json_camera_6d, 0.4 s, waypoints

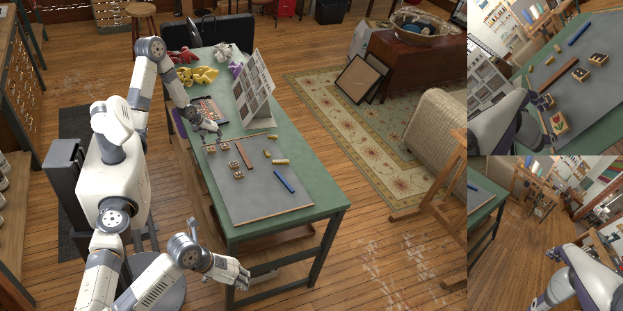R -26 362 1029, -3 71 70, 100 -3 7, 96, tips 15 -12 123, 21 106 124, 4 106 125, -13 107 122, -28 104 102. L -113 -71 1744, -3 71 71, -97 15 -19, 51, tips 14 -14 125, 24 -79 126, 6 -80 126, -10 -40 66, -22 -39 60. Base. Camera 1249, 3 -71 -70
{"right": {"position": [-0.026, 0.362, 1.029], "rotation": [-0.073, -0.699, 0.711, 0.997, -0.029, 0.073], "gripper": 0.096, "thumb": [0.015, -0.012, 0.123], "index": [0.021, 0.106, 0.124], "middle": [0.004, 0.106, 0.125], "ring": [-0.013, 0.107, 0.122], "little": [-0.028, 0.104, 0.102]}, "left": {"position": [-0.113, -0.071, 1.744], "rotation": [0.246, 0.691, -0.680, -0.969, 0.153, -0.195], "gripper": 0.051, "thumb": [0.014, -0.014, 0.125], "index": [0.024, -0.079, 0.126], "middle": [0.006, -0.080, 0.126], "ring": [-0.010, -0.040, 0.066], "little": [-0.022, -0.039, 0.060]}, "base": [0.000, 0.000, 0.000]}

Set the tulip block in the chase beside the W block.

{"right": {"position": [-0.026, 0.361, 1.030], "rotation": [-0.073, -0.700, 0.710, 0.997, -0.030, 0.073], "gripper": 0.096, "thumb": [0.015, -0.012, 0.123], "index": [0.021, 0.106, 0.124], "middle": [0.004, 0.106, 0.125], "ring": [-0.013, 0.107, 0.122], "little": [-0.028, 0.104, 0.102]}, "left": {"position": [-0.111, -0.057, 1.750], "rotation": [0.246, 0.685, -0.685, -0.969, 0.153, -0.195], "gripper": 0.050, "thumb": [0.014, -0.014, 0.125], "index": [0.024, -0.080, 0.126], "middle": [0.006, -0.080, 0.126], "ring": [-0.010, -0.040, 0.066], "little": [-0.021, -0.039, 0.059]}, "base": [0.000, 0.000, 0.000]}
